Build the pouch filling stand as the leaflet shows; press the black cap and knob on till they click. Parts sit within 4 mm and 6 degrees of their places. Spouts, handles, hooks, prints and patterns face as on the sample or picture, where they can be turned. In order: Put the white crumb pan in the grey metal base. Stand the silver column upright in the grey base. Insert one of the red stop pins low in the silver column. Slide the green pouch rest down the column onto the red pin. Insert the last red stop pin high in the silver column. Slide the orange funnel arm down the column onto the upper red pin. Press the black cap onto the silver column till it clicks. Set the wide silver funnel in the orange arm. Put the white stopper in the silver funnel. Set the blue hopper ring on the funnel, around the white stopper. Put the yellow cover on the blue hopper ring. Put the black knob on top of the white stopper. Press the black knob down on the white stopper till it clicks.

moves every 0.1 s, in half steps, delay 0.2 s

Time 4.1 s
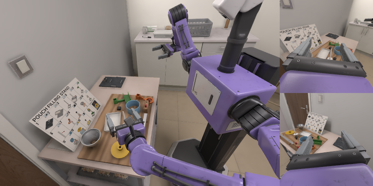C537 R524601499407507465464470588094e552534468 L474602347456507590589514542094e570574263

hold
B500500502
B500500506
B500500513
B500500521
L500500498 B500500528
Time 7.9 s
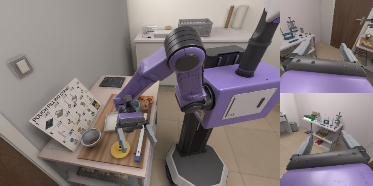C537 R496601307536507407412470464094e527534336 L648602257410507456457514589094e731574352

B500500524
B500500517
R498500502 L496500498 B500500510
B499500504
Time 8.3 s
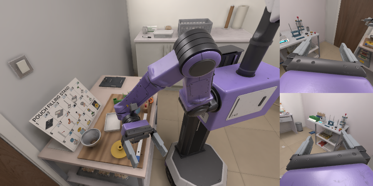C537 R504601298543507410415470457094e532534329 L659602261415507449450514585094e734574364

B491500501
B477500499
L501496506 B462500499
B450500499
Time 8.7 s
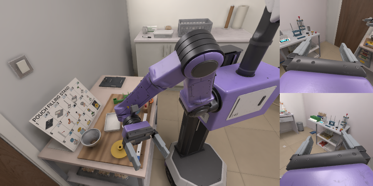C537 R504601298545508411416470455094e533534329 L660602263415507447449513585094e734574367

R497498510 B442500499
L498498504 B439500499
B441500499
B447500500
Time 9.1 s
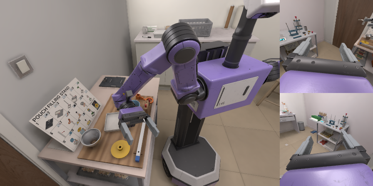C537 R497601323544507411416470456094e525534354 L653601287415507448449514585094e727574392

B457500500
B471500500
B487500499
B498500496
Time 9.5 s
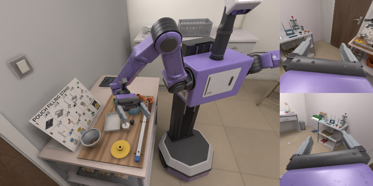C537 R492601340544507411416470456094e521534369 L648601305415507448449514585094e723574407

B501500489
B501500480
R497498506 B500500471
L496496504 B500500462
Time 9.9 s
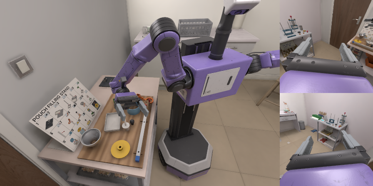C537 R490601343542507409414470458094e518534374 L644602303414507450451514586094e721574406

B500500454
L498502496 B500500447
B500500441
R498500502 B500500434
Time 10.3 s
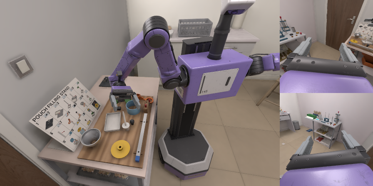C537 R479601358530507405410470469094e512534384 L627602298408507461463514592094e717574390

R498500504 L498498502 B500500428
B500500424
L498500500 B500500420
B500500417
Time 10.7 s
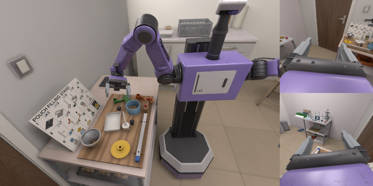C537 R466601383510507401405470488094e503534402 L599602294402507481482514597094e705574366

B500500415
B500500414
R500500502 B500500413
B500500414
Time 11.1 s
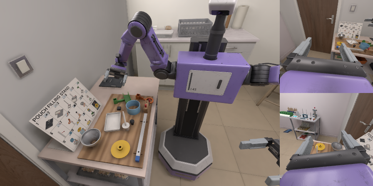C537 R458601411489507401405470508094e499534418 L570602296400507502503514599094e691574347

B500500416
B500500419
B500500422
B500500426
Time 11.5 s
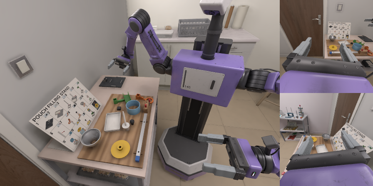C537 R457601444465507407410470531094e498534442 L537602306404507526527514595094e667574325

B500500432
B500500438
R500500498 B500500445
B500500451
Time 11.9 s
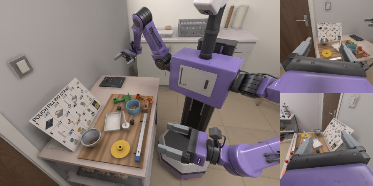C537 R463601475445507417420470551094e504534466 L510602322412507548548514587094e637574310

L502500498 B500500459
B500500468
R500498498 B500500477
L502500498 B500500485
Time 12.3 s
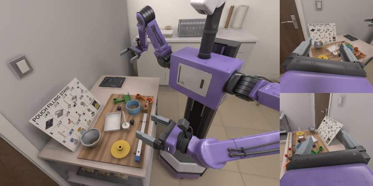C537 R469601491435507424426470561094e509534477 L497602334419507558558514580094e622574305

R500500496 L504500498
R500500498
hold
hold
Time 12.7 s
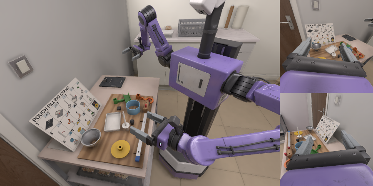C537 R471601494433507426428470563094e510534479 L494602336420507560561514578094e619574305

hold
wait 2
R498502498
R494504495500496498500
R489506489498494496500
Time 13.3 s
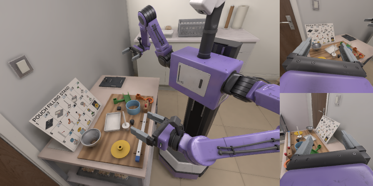C537 R471601494433507426428470563094e510534479 L495602336420507560560514578094e619574305

R484510481497490494500
R480514476497488492500
R473516470497486490500e490504497
R469520463497484488500e490504499
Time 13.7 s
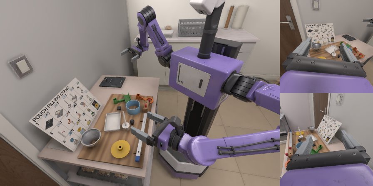C537 R468602491437508423424473559094e508535478 L495602336420507560560514578094e619574305

R466522455497482488500e488506499
R465526447497478488500e484510495
R463530437497476486500e481512494
R462534429499474484500e479512494
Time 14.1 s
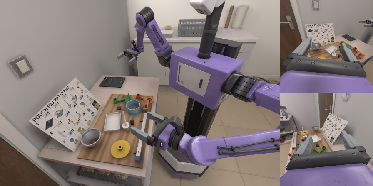C537 R462606483447510416416480550094e506536478 L495602336420507560560514578094e619574305

R463536417499472484500e477512492
R464538407501468486500e477514492
R467538396501466486500e477516490
R470540384503466486500e477516488
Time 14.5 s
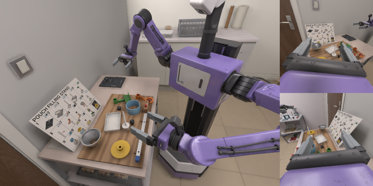C537 R456612471462513409408488537094e503538477 L495602336420507560560514578094e619574305

R475538374503464488500e475516488
R482536361503464492500e475518488
R489532352503462494500e477518486
R499524344504462498500e479518486
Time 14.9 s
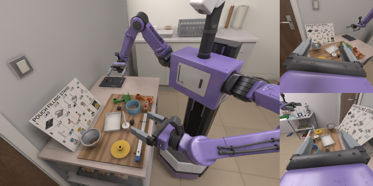C537 R450620446488516402401496512094e497542475 L495602336420507560560514579094e619574305

R508516337504462502500e479518486
R516506330503464506500e479518486
R523498325501466508500e479520486
R531488323499472508500e477522492
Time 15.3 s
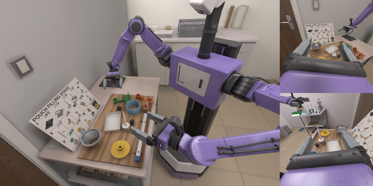C537 R450623421509518402401496491094e494544473 L494602336420507560560514579094e619574305

R533486327500484504500e476524500
R531490343503498494500e473528512
R525502369509514483500e472532524
R518514400514526475500e471536537
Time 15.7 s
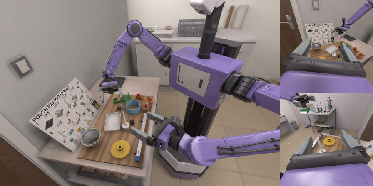C537 R455622389524519405403493475094e490548472 L494602336420507560560514579094e619574305

R514524431519532468500e474538546
R512530453523536464500e476540550
R514530471527538464500e480540554
R515530485529538465500e482540554
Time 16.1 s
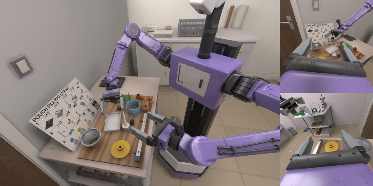C537 R458625370511525404401514492094e483557479 L495602336420507560560514578094e619574305

R514524497529536467500e484542554
R513520507530536469500e486546553
R509514517530536473500
R506510528530534477500
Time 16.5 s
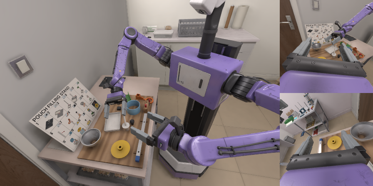C537 R461630368496541409407533519094e480565489 L495602336420507560560514578094e619574305

R499506536531534481500e497534540
R492502543529534485500e499534536
R482502550529536489500e497538534
R471500557532536493500e500528526
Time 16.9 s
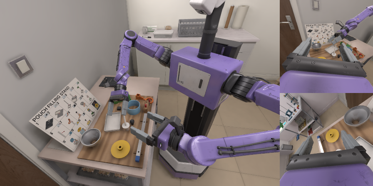C537 R461631374484558420419538544094e480572497 L495602336420507560560514578094e619574305

R463498559532538497500e500522518
R459496562530538499500e499520512
R455494562530538501500e497516506
R453492564528538502500e496514502
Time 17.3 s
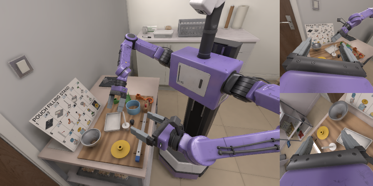C537 R455630384469572438433530568094e480576501 L495602336420507560560514578094e619574305

R455488564526538502500e496512498
R459486562524538502500e496510498
R465486559522536500500e496508496
R471484557520534500500e496508494
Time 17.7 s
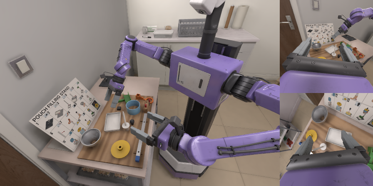C537 R447628396456580459451517586094e479579502 L494602336420507560560514578094e619574305

R477484554518532498500e498502496
R482484550516530499500e498502496
R486486545514528497500e498502496
R489488539512526497500e496506496
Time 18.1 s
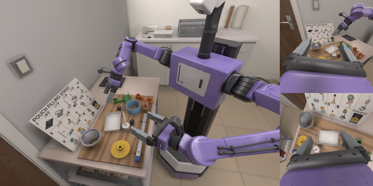C537 R443626405451584476468508594094e479580502 L495602336420507560560514578094e619574305

R493488535508522497500e498504496
R496490528506520497500e498504498
R498492524506516497500e498504496
R498494518506514497500
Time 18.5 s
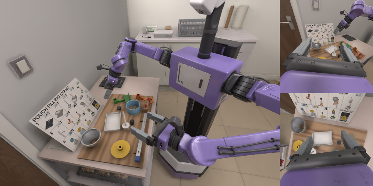C537 R441623412450586489483503598094e478581501 L495602336420507560560514578094e619574305

R499496514504510498500
R499496508
hold
hold
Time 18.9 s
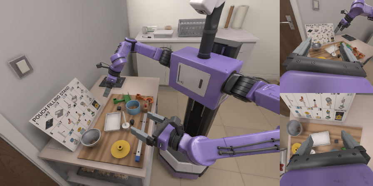C537 R441622415450587495491500600094e478581501 L495602336420507560560514578094e619574305

hold
R500526500
R500554500500500500460
R500590500500500500460
R500608500500500500460
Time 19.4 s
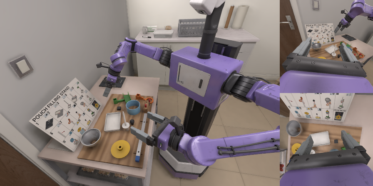C537 R441624416450587496491500600094e478583501 L495602336420507560560514578094e619574305

R500620500500500500460
R502620500
R502610502
R502594502
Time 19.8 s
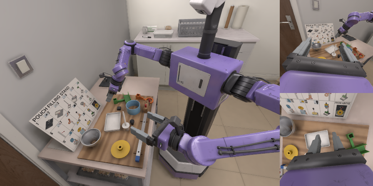C537 R441644416450587496492500600022e476588501 L495602336420507560560514578094e619574305

R500570502
R500550500
R500528500
hold
